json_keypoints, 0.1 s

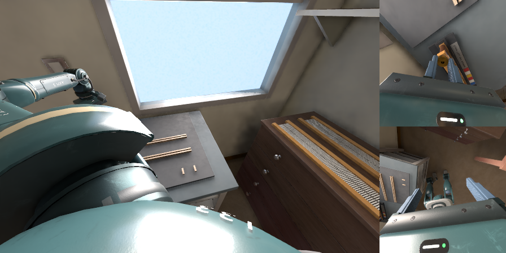R 390 -145 473, 0 0 -100, 0 -100 0, 110. L 101 744 151, 0 0 -100, -96 -27 0, 25. Base. Head 47 42. Camera 86 61 551, 51 54 -67, 73 -68 0
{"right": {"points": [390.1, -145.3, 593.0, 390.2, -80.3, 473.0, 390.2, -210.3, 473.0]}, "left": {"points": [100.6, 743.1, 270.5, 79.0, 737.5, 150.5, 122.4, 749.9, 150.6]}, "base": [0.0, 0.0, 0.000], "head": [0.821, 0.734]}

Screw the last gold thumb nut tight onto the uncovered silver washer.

{"right": {"points": [390.4, -145.5, 592.5, 390.4, -80.5, 472.5, 390.3, -210.5, 472.5]}, "left": {"points": [101.3, 743.9, 269.6, 82.6, 747.7, 149.7, 119.0, 739.9, 149.5]}, "base": [-0.1, 0.0, 0.000]}
